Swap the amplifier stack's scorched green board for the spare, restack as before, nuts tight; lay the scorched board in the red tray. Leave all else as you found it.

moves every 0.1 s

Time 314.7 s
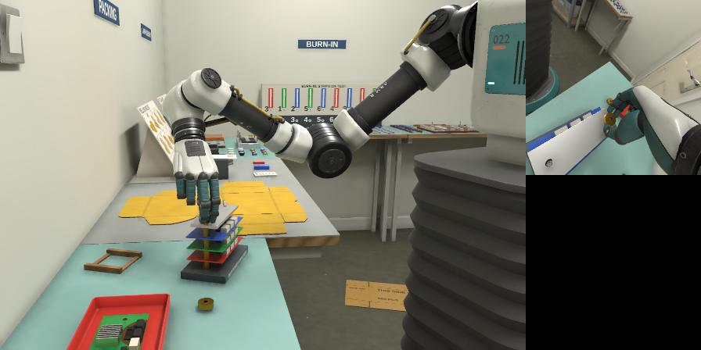C512 R475563454500600500533500405022t515528624i524566625m506564625r490540566l479539560e536539495

R501498500500502500500t502522493i499488497m500491496
R501498500501519500500t502519494i499490497r500500497l501500497
R502498500501540500500i499488497m500491497r500500497
R502499500500555501500r500500497l501501497
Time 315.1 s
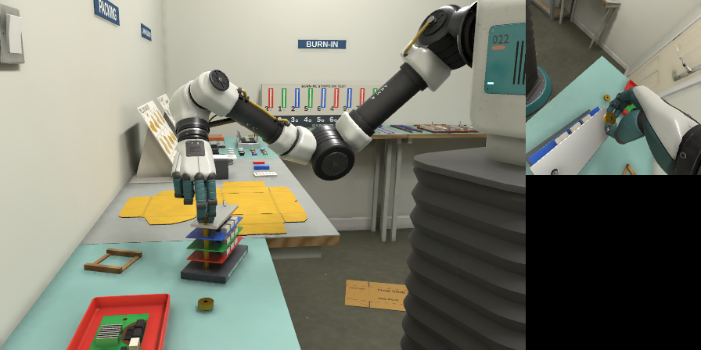C512 R475563454500600501510501400018t515531624i524565625m506563625r490540562l479539556e540542499

R502499500500558501500t503520493m499491496r500500497
R502499499500558500500t504523491i497487496m499489495r500500497l500500498
R502499499500558500500t505526490i497485495m499487495r500501497l500500498
R501498498500557500500t505527489m500487495
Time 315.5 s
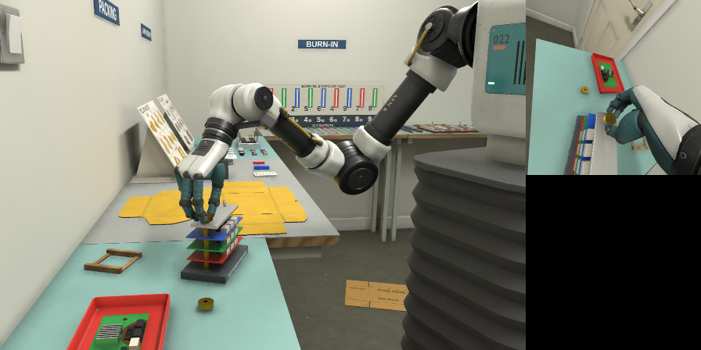C512 R475563454500600500437500422017t514531624i524564625m506562624r491540559l479539553e553552500

R501498498500556500500m500488495r499501498l500501499
R501499498501556500500r499501498l500501499
R501499498501556500500
R501499498501556500500
